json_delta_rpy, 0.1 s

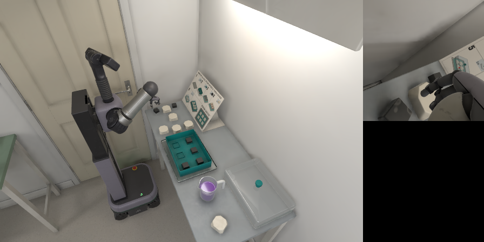R 372 179 68, 0 0 -100, 95 31 -1, 35, tips 12 7 104, 13 71 105, 5 36 62, -8 34 55. Base. Camera 131 -1125 1099, 24 69 -68, 93 -36 -3

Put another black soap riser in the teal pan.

{"arm": {"position": {"x": -0.5, "y": -0.9, "z": -10.7}}}
